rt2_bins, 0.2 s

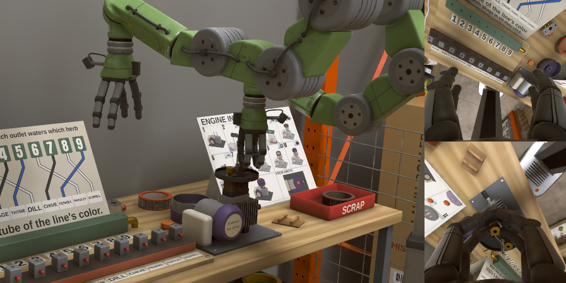R 422 -269 193, 0 0 -100, -61 79 0, 7, tips 18 -13 145, 18 10 145, -18 15 146, -18 -16 146. L 628 51 332, 0 0 -100, 14 -99 0, 126, tips 18 74 147, 18 -74 147, -18 -74 147, -18 74 147. Base. Camera -265 1408 635, 42 -88 -21, -90 -44 5

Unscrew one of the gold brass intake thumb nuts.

0 134 124 128 128 128 219 255 128 132 126 128 123 125 128 123 125 128 134 125 128 128 128 128 128 128 0 128 128 128 128 128 128 128 128 128 128 128 128 128 128 128
